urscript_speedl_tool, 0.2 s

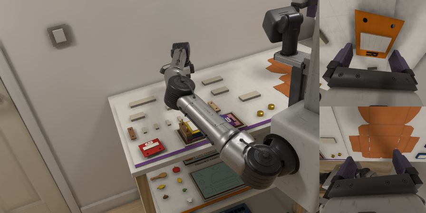R 545 411 1197, 0 100 0, 87 0 48, 94. L 20 651 1207, 0 100 0, -2 0 100, 94. Base. Camera 684, -9 53 84, 99 16 0

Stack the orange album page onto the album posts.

speedl(in_tool([0.000, 0.000, 0.000, 0.00, 0.00, 0.00]), a=5) # right
rq_move(0) # right
speedl(in_tool([-0.002, 0.000, 0.019, 0.00, 0.00, 0.00]), a=5) # left
rq_move(0) # left
set_base([0.000, 0.000, 0.00])
